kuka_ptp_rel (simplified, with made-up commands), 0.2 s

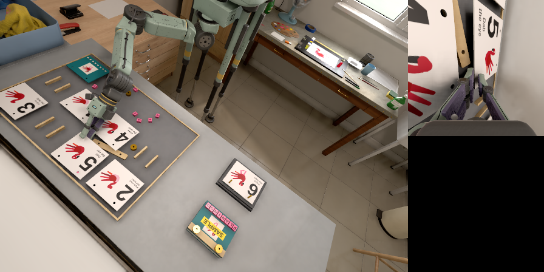R joints 42 99 -98 86 59 -51 -29, 983 8 815, 75 0 -67, 67 0 75, 7. Torso joints 548. Base. Camera 1180 486 1554, -58 -14 -80, -56 79 26

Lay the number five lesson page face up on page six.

PTP_REL {A1 1.01, A2 2.53, A3 0.75, A4 1.66, A5 -0.37, A6 0.49, A7 1.64}
GRIP(0.0)
